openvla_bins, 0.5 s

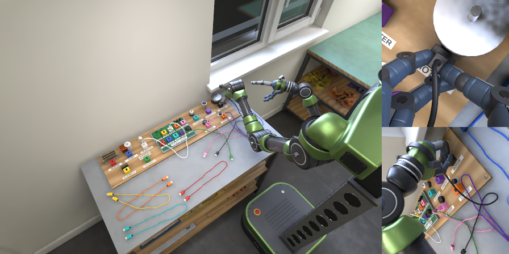R 404 -210 1373, -69 10 72, 64 54 54, 126, tips 0 -75 145, 12 74 146, -12 74 146. L 211 -166 1563, -35 49 80, 40 -69 60, 0, tips 0 2 140, 12 -21 148, -12 8 140. Base. Camera 1995, -2 -61 -79

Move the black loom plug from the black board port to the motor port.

128 128 128 128 128 128 255 128 128 128 128 128 128 128 128 128 128 128 128 128 128 128 53 128 142 131 128 121 127 128 107 132 128 128 128
